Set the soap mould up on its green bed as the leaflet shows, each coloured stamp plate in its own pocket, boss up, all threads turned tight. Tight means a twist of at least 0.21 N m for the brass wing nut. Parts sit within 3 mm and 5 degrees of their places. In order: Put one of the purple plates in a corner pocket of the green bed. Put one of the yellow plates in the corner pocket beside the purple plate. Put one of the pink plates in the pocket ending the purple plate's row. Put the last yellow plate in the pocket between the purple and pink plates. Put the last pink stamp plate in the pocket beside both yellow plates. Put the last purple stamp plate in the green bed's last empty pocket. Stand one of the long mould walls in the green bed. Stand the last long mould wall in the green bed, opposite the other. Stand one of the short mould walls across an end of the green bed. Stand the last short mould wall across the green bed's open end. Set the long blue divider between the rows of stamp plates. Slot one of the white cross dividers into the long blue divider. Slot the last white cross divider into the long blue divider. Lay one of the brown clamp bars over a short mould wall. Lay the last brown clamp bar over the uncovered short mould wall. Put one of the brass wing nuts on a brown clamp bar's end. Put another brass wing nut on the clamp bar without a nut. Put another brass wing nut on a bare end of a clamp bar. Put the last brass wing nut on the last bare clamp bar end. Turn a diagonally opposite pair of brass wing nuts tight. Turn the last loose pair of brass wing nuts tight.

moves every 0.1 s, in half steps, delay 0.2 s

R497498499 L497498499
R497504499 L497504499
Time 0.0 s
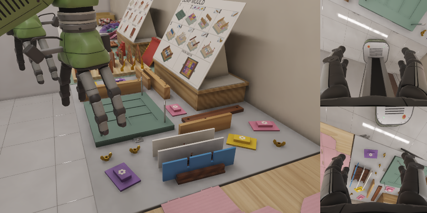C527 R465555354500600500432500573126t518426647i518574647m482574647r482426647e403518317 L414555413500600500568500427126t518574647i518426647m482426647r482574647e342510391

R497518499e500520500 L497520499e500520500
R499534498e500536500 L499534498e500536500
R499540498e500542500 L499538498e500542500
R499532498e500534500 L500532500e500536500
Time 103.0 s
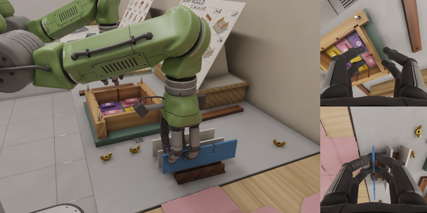C527 R508582356500600500468500595000t519493646i518507646m482507646r482493646e432532359 L460574453501600499522501598042t519529646i518471647m482471647r482529647e384536452

R488432585500446500500 L535496558502608499500
R480454606500432500500 L524498562502608499500
R469476616501424502500 L508498567501608497500
R460490617501420502500 L492498567501608497500
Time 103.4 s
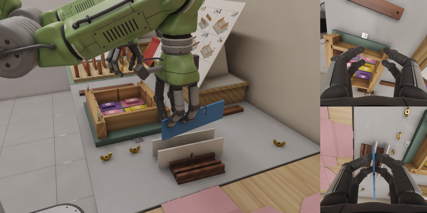C527 R507568366500600500446500584000t519493646i518507646m482507646r482493646e432526362 L468572462499600499579501561043t519529646i518471647m482471647r482529647e394529454

R449496612500420500500 L476500564502606499500
R438498606500420500500 L467500560502606499500
R428498601503420501500 L460504555502608499500
R422500593503420501500 L455510551502606499500
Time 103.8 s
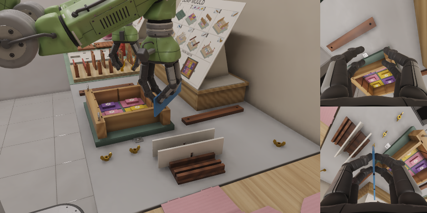C527 R497565393500600499406501535000t519493646i518507646m482507646r482493646e428523367 L467572478499600499597501477043t519529646i518471647m482471647r482529647e395526458

R423500578501428502500e480502505 L456530544502596499500e466494501
R430502563501438502500 L461550536500582500500
R449514543503456501500 L472564523500558500500
R465526524503472501500 L483566514502534499500
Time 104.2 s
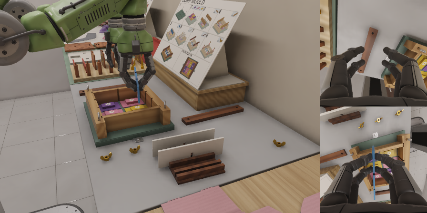C527 R481564412501600499402500481000t519493646i518507646m482507646r482493646e421523370 L457576488500600500557500418043t519529646i518471647m482471647r482529647e388524459

R484528512 L491552505502516499500
R494524501 L497532499
R499514498 L499514498
hold
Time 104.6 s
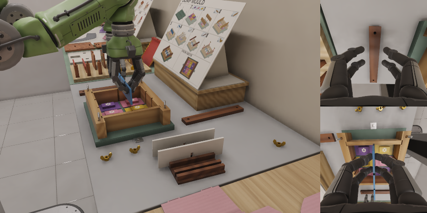C527 R475570417500600499407500464000t519493646i518507646m482507646r482493646e417526369 L454589491500600500536500407043t519529646i518471647m482471647r482529647e385527459

hold
hold
hold
R498504497498498501500
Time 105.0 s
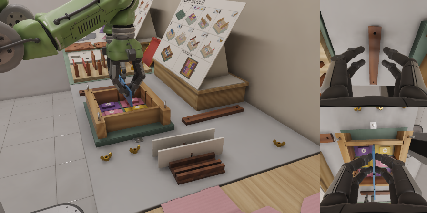C527 R475571416500600500407500464000t519493646i518507646m482507646r482493646e417527369 L454590491500600500537500407043t519529646i518471647m482471647r482529647e385527458

R497510495499496503500
R498516497
R499516498500500500500
R497512499
R497506499
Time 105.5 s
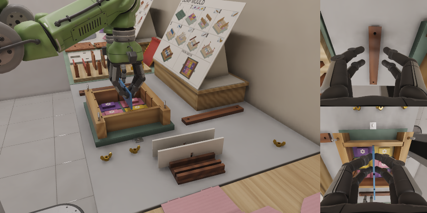C527 R475573416499600499407499462000t519493646i518507646m482507646r482493646e417527369 L454590491500600500537500407043t519529646i518471647m482471647r482529647e385527458

R499504498
hold
hold
hold
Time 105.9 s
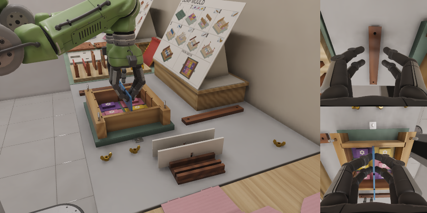C527 R475575416499600499407499463000t519493646i518507646m482507646r482493646e417528369 L454590491500600500537500407043t519529646i518471647m482471647r482529647e385527458

hold
R499508498
R499520498
R499530498
R499534498500498500500
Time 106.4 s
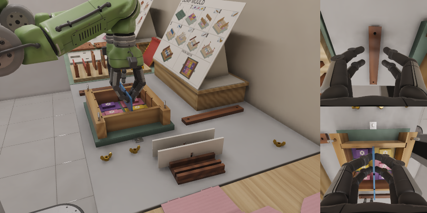C527 R475576416499600499407499463000t519493646i518507646m482507646r482493646e417528369 L454590491500600500537500407043t519529646i518471647m482471647r482529647e385527458

R499534498
R499530498500500500500
R497522499
R497512499
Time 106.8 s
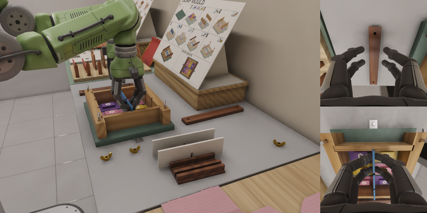C527 R475583416499600499408498462000t519493646i518507646m482507646r482493646e417531368 L454590491500600500537500407043t519529646i518471647m482471647r482529647e385527458

R499504498
hold
hold
hold
hold
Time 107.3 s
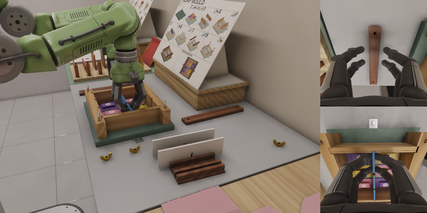C527 R475586416499600499407498462000t519493646i518507646m482507646r482493646e416532368 L454590491500600500537500407043t519529646i518471647m482471647r482529647e385527458

R497502499t500513494i500480489m500479489r500520490
Rt500499500i500499500m500499500r500501500
Ri500501500m500501500r500499500
Rt500499500i500501500m500501500r500499500
R499500498t500499499i500501499m500501499r500499499
R499496498t500498500i500502500m500502500r500498500
R499488498t500491500i500509500m500510500r500491500
R499478498t500487501i500512500m500512500r500488500
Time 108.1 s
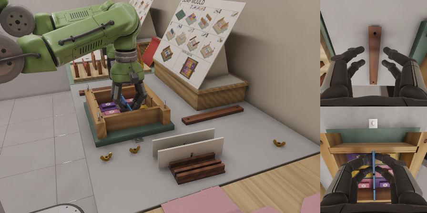C527 R475586416499600499407498462003t519490646i518510647m482510647r482490646e416532368 L454590491500600500537500407043t519529646i518471647m482471647r482529647e385527459

R498462497500502500500t500491500
R502452492500506500500t500496500i500505500
R513462474500522500500
R527478455500542500500
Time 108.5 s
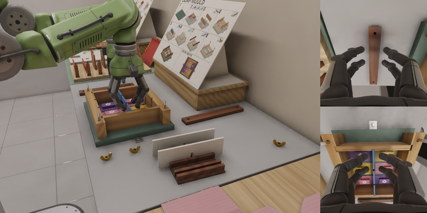C527 R475580415499600499407499463026t519479646i518521646m482521646r482479646e416530368 L454590491500600500537500407043t519529646i518471647m482471647r482529647e385527458

R541492431500566500500
R553500410500584500500
R557506398500594500500
R563504395499598498500
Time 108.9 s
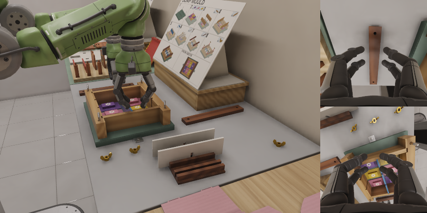C527 R482576404499600500400499500027t519478646i518522646m482522646r482478646e418529367 L454590491500600500537500407043t519529646i518471647m482471647r482529647e385527459

R563504393497600499500
R560504395497598499500
R554504405497590499500
R547504421496576498500
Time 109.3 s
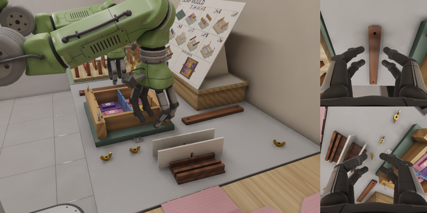C527 R496577382499600501425498566027t519478646i518522646m482522646r482478646e423531364 L454590491500600500537500407043t519529646i518471647m482471647r482529647e385527458

R533504445496554498500
R520502466499532498500
R507500484499514498500
hold
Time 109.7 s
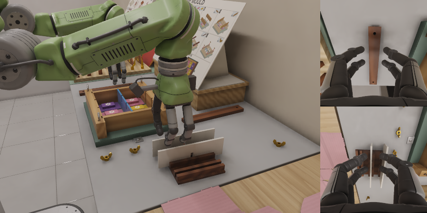C527 R505579368499600500465500594027t519478646i518522646m482522646r482478646e430532362 L455590491500600500537500407043t519529646i518471647m482471647r482529647e385527458

Re501488502
R498498501500500500500
hold
hold
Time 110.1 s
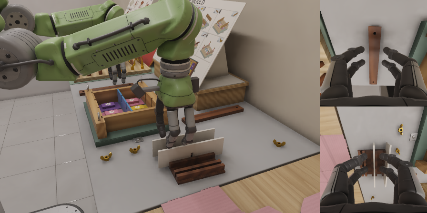C527 R506579367500600500468500595027t519478646i518522646m482522646r482478646e431531361 L454590491500600500537500407043t519529646i518471647m482471647r482529647e385527458

hold
Rt500504500i500495500m500495500r500504500
hold
Rt500504500m500495500r500504500
Rt500503500i500497500m500496500r500504500
Rt500505499i500492498m500492498r500508498
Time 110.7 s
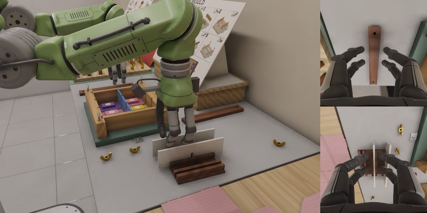C527 R506579367500600500468500595021t519481646i518518646m482519647r482480646e431531361 L455590491500600500537500407043t519529646i518471647m482471647r482529647e385527458

Rt500501500i500499500m500499500r500501500
R498506501t500503499i500495498m500494498r500505498
R497520502t500499501i500503501m500502501r500498501
R497532502499502498500
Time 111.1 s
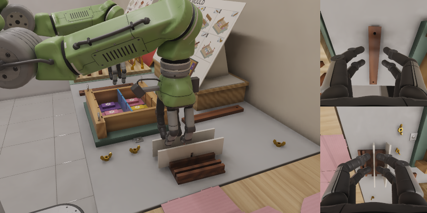C527 R506579367500600500468500595012t519486646i518513646m482513646r482486645e431531361 L454590491500600500537500407043t519529646i518471647m482471647r482529647e385527458

R497538499
R497536499r500499501
R497526499m500501500
R497514499
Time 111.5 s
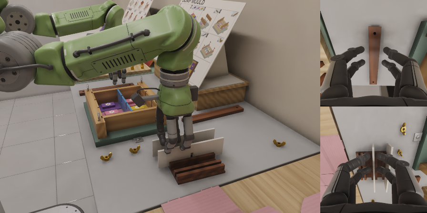C527 R506585367500600500469500595014t519485647i518515646m482514646r482485646e430533362 L454590491500600500537500407043t519529646i518471647m482471647r482529647e385527458

hold
hold
hold
hold
